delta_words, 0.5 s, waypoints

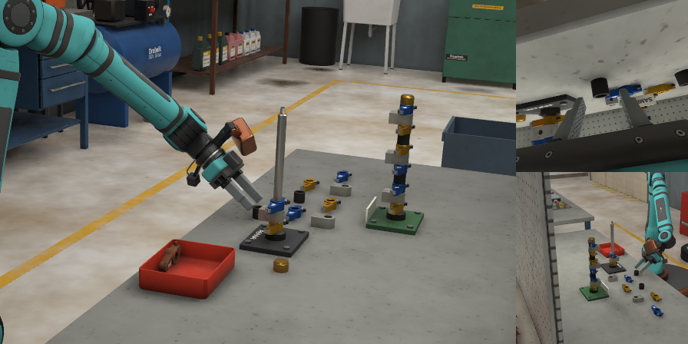R 16 576 1854, 73 64 -24, 32 0 95, 52. Camera 615, 1 26 96, 100 -5 0

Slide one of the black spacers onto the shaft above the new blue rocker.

R right 13 down 22 near 4 tipaway 0
